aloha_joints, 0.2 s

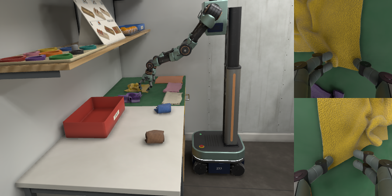R joints 30 -11 43 -5 -48 4, 644 -103 31, 42 12 -90, 91 0 42, 38, tips 0 -28 146, 12 28 147, -12 28 147. L joints 33 -10 40 -3 -53 4, 636 107 29, 33 -13 -94, -94 0 -33, 39, tips 0 28 145, 12 -28 147, -12 -28 147. Torso joints 850. Base. Camera 242 2077 630, 18 -93 -32, -98 -16 -7
[0.574, -0.173, 0.690, -0.050, -0.921, 0.075, 0.31, 0.000, 0.028, 0.145, 0.012, -0.028, 0.147, -0.012, -0.028, 0.147, 0.525, -0.185, 0.746, -0.080, -0.837, 0.072, 0.30, 0.000, -0.028, 0.146, 0.012, 0.028, 0.147, -0.012, 0.028, 0.147, 0.850, 0.000, 0.000, 0.000]

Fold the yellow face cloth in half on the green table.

[0.559, -0.178, 0.726, -0.068, -1.029, 0.087, 0.32, 0.000, 0.030, 0.145, 0.012, -0.028, 0.147, -0.012, -0.028, 0.147, 0.524, -0.188, 0.771, -0.085, -0.977, 0.083, 0.33, 0.000, -0.030, 0.146, 0.012, 0.028, 0.147, -0.012, 0.028, 0.147, 0.850, 0.000, 0.000, 0.000]
